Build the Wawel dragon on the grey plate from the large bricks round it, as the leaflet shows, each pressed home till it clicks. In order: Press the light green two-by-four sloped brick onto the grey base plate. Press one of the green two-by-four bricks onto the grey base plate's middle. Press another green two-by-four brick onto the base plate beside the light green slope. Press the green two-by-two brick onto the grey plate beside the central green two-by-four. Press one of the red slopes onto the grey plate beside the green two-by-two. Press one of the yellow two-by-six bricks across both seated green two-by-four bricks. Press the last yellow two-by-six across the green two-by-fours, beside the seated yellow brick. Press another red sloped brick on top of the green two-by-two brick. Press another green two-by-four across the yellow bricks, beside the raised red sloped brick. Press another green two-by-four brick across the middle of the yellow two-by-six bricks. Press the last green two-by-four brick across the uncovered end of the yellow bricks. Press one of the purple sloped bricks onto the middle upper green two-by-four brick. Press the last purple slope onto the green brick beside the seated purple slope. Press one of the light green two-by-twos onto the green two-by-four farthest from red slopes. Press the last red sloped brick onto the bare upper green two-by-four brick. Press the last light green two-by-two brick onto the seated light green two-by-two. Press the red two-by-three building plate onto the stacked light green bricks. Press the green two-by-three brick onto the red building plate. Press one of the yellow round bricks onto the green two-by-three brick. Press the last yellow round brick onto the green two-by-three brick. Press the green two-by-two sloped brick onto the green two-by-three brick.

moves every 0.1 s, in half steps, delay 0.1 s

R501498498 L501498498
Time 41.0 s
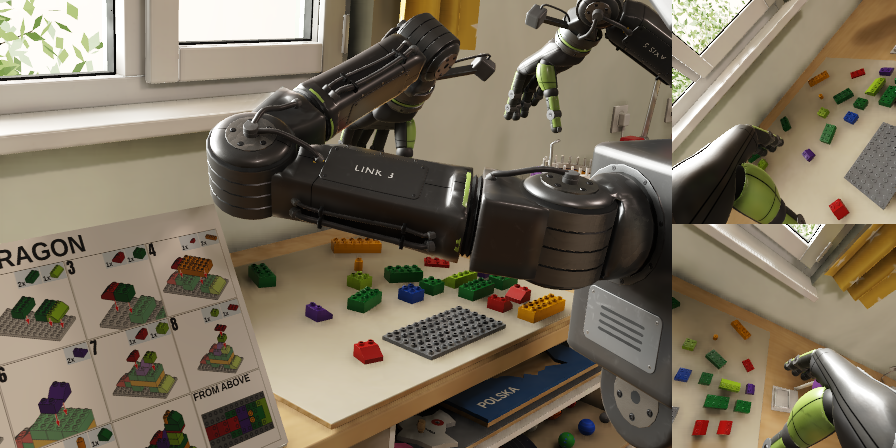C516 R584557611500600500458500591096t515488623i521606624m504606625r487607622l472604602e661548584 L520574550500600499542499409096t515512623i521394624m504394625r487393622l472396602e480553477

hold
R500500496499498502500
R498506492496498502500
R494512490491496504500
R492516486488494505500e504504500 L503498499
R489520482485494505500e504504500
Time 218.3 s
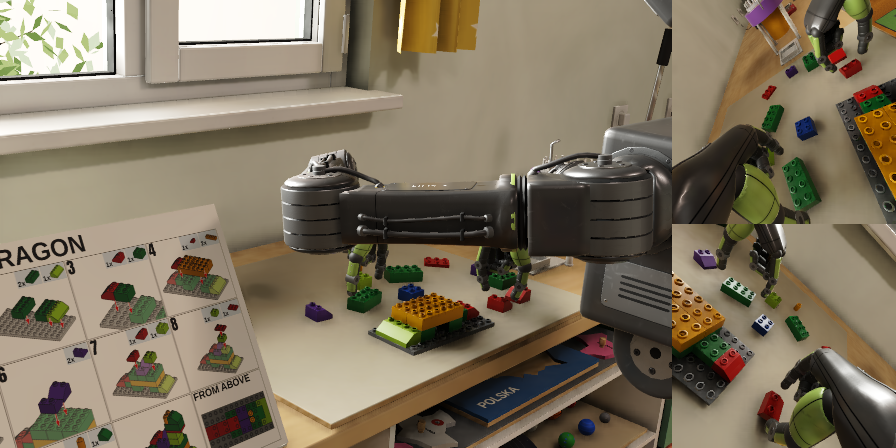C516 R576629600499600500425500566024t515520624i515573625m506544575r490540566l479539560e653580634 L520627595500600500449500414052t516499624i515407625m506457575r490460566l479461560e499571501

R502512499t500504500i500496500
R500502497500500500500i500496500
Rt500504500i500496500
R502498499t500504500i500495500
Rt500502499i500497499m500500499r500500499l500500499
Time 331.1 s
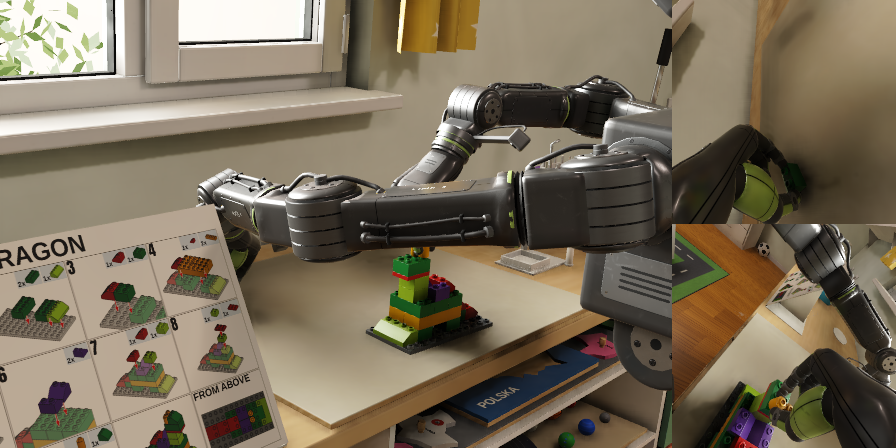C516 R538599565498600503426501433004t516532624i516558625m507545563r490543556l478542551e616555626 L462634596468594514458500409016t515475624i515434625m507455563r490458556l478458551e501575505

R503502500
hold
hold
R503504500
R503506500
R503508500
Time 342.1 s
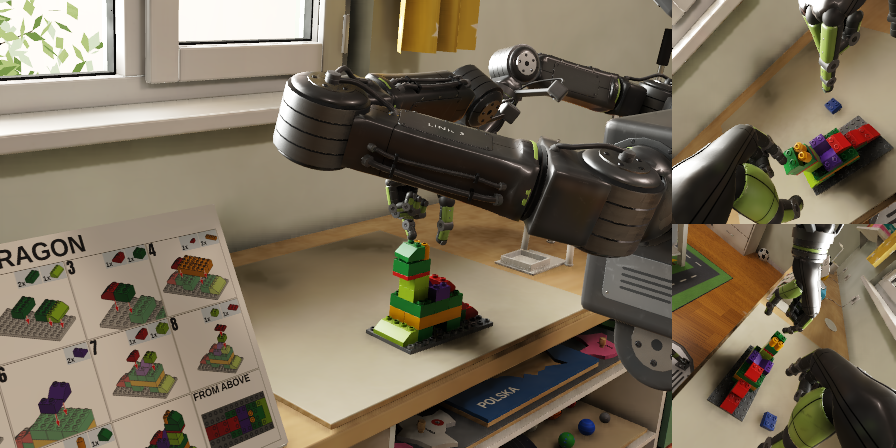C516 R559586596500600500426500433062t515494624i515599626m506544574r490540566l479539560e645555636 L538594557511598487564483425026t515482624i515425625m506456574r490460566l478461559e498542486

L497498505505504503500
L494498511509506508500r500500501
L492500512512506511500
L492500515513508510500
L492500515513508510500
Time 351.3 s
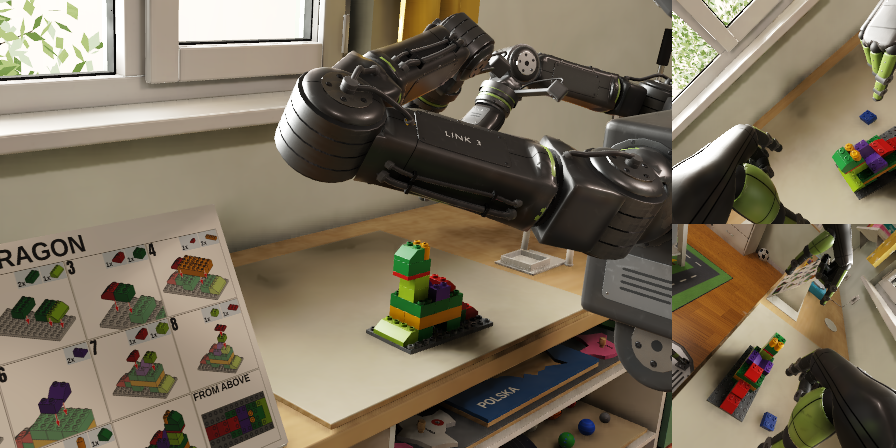C516 R559586596500600500426500433062t515494624i515599626m506544574r490540566l479539560e645555636 L524573547500600499565499424062t515506624i515401625m507456574r490460566l479461559e500539464

hold
hold
hold
L503498500
hold
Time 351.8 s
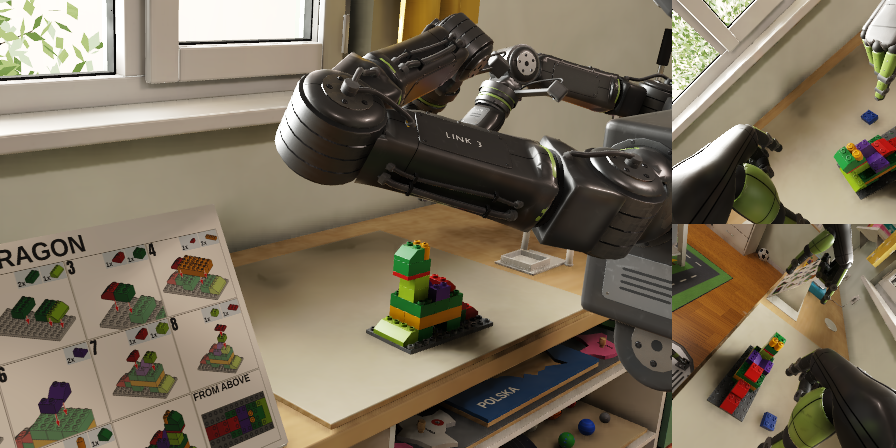C516 R559586596500600500426500433062t515494624i515599626m506544574r490540566l479539560e645555636 L524573546500600500565499424062t515506624i515401625m507456574r490460566l479461559e500539464

L503498500
L503498500
hold
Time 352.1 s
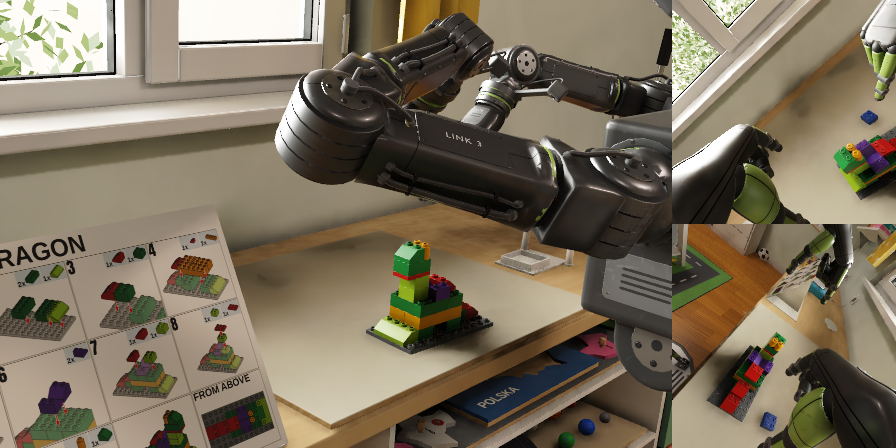C516 R559586596500600500426500433062t515494624i515599626m506544574r490540566l479539560e645555636 L524573546500600500565499424062t515506624i515401625m507456574r490460566l479461559e500539464

hold
hold
hold
hold
hold
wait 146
done
